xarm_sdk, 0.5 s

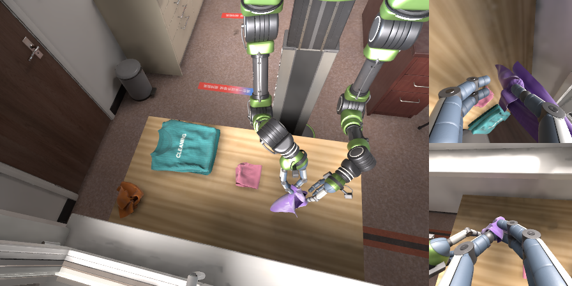R 605 -26 1142, 56 13 -82, 19 -98 -3, 0, tips 0 -6 146, 12 3 148, -12 2 147. L 574 76 991, 32 -49 -81, 77 -35 53, 36, tips 0 27 145, 12 -26 147, -12 -26 147. Base. Camera 881 -146 2022, -41 -20 -89, -21 97 -11
right.set_servo_cartesian([604.8, -25.5, 1142.1, -177.8, -35.1, 9.5])
right.set_gripper_position(0)
right.move_thumb(0.0, -6.0, 145.8)
right.move_index(11.5, 2.7, 148.0)
right.move_middle(-11.5, 2.1, 146.9)
left.set_servo_cartesian([574.2, 75.7, 991.2, 146.8, 15.4, 55.5])
left.set_gripper_position(242)
left.move_thumb(0.0, 27.2, 145.2)
left.move_index(11.5, -25.6, 146.7)
left.move_middle(-11.5, -26.1, 146.8)
base.move(0.0, 0.0, 0.0)

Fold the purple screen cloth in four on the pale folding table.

right.set_servo_cartesian([604.8, -25.5, 1142.0, -177.8, -35.1, 9.4])
right.set_gripper_position(2)
right.move_thumb(0.0, 12.8, 135.9)
right.move_index(11.5, -13.4, 139.9)
right.move_middle(-11.5, -11.6, 140.0)
left.set_servo_cartesian([574.4, 75.6, 991.3, 146.8, 15.4, 55.5])
left.set_gripper_position(243)
left.move_thumb(0.0, 27.3, 145.2)
left.move_index(11.5, -25.6, 146.9)
left.move_middle(-11.5, -26.5, 146.5)
